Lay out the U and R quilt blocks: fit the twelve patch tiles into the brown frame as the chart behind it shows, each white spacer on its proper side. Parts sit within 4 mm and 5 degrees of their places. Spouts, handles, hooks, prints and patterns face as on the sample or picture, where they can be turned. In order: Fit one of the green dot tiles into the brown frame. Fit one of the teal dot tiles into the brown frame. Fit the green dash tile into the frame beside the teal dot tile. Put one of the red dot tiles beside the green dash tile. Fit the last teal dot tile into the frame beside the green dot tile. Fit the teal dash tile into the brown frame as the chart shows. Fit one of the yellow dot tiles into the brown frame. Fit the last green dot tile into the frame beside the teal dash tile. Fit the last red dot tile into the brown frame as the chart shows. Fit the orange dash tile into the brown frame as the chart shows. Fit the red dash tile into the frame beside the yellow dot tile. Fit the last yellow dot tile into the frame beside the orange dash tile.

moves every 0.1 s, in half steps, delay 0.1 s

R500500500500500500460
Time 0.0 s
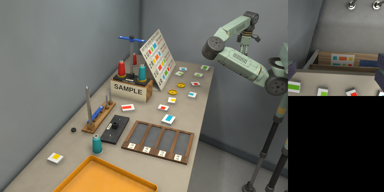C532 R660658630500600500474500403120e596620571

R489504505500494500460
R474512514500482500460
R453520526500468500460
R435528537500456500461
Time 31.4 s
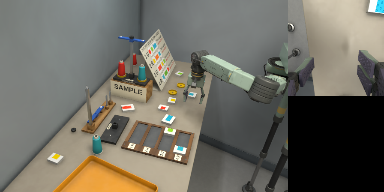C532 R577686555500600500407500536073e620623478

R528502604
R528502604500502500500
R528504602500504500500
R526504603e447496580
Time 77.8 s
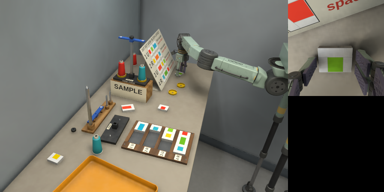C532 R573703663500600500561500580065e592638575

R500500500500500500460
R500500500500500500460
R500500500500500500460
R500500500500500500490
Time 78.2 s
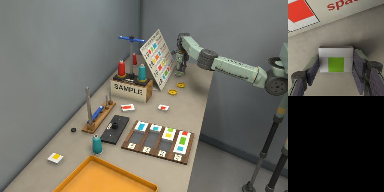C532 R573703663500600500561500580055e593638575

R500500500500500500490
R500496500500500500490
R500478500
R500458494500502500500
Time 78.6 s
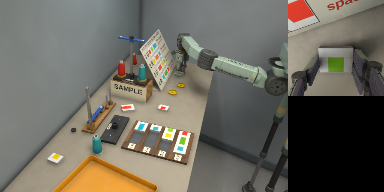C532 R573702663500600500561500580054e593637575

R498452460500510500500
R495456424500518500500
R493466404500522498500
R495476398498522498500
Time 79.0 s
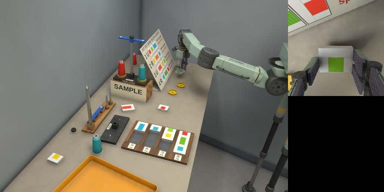C532 R572691649499600501569500572054e590631560

R493484392498522498500
R493488392498522498500e495498394
R493490390500522498500
R493492392498522498500
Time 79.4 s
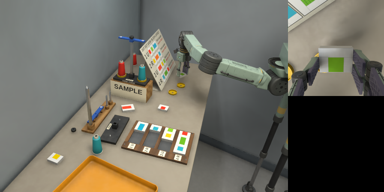C532 R571689629500600501579500561054e589629537

R493492390498524500500
R495492392498524500500
R495494390500522498500
R493494392500522498500
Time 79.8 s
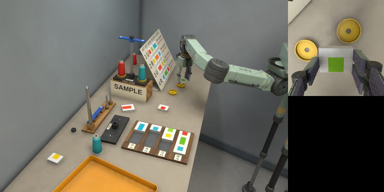C532 R569686602500600501589500545054e593629515

R493496392498522498500
R493496394498522500500
R493496392498522500500
R493496390500522498500
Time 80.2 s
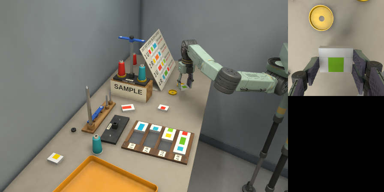C532 R568686582500600500595500531054e602631495

R493496392500524498500
R493498394498522500500
R493498394498522500500
R493496392498522500500
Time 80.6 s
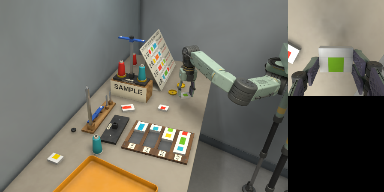C532 R567685558500600500599500514054e614634479

R493496394498522500500
R493498394500522500500
R493498394500522500500
R495498392498522500500e560500461
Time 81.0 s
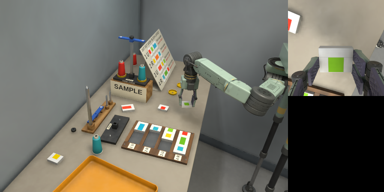C532 R565684534500600501600500497054e628637467

R495498392498522500500e562484467
R495498392498522500500e554492473
R497500400500522500500e550504475
R497502412500520500500e538510482
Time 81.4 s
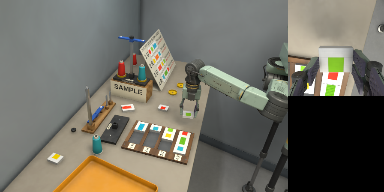C532 R564684511500600500598500480054e640636461

R497502434498514500500
R497502452498510500500
R500500478
R500500494
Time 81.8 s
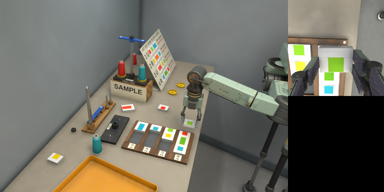C532 R564684498500600500596500471054e644638459

hold
hold
B503499500
B510496499
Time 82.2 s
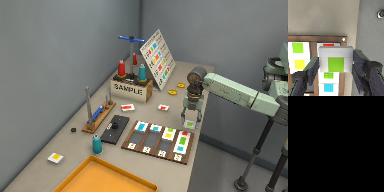C532 R564684498500600500596500471054e644638459

B521492499
B533487498
B542483498
B549480497
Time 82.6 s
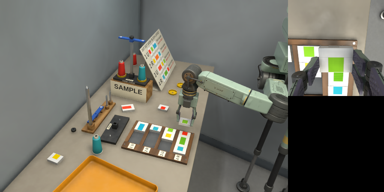C532 R554684505500600500595500470054e632638468

B556478497
B560477497
B559477497
B557477497
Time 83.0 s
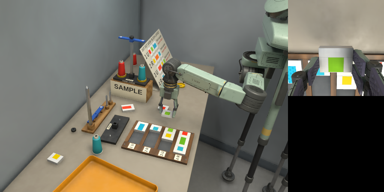C532 R532684523500600500595500469054e609638485

B554478497
B551480497
B543483497
B534486498
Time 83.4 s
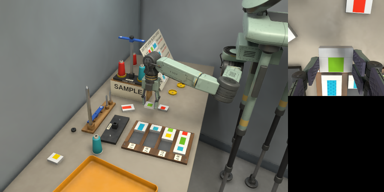C532 R512684540500600500595500469054e590638501

B523491499
B512495500
hold
hold
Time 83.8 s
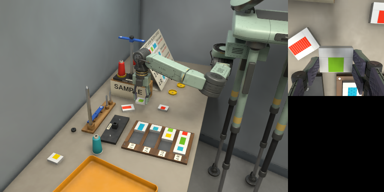C532 R504684546500600500595500468054e584638505

hold
hold
hold
hold
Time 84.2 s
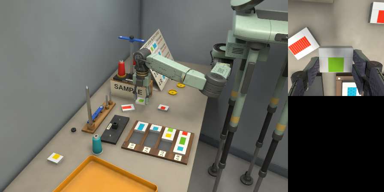C532 R505684546500600500595500468054e584638505

R499500482
R497502460
R496502436
R495504418
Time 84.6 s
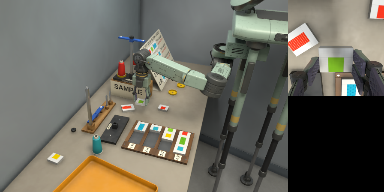C532 R504684538500600500595500468054e587638504

R495506410
R495506406
R493508404
R493510406
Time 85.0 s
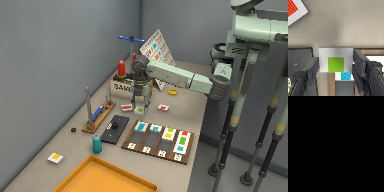C532 R503686517500600500595500468054e591640503

R491516406
R491522410
R494536436498498500500
R497546462
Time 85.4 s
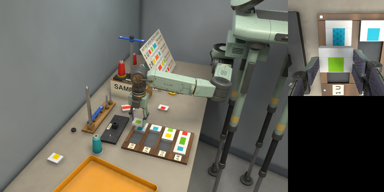C532 R502690500500600501595500469054e591642502

R497546482
R500536494
R500520502
hold
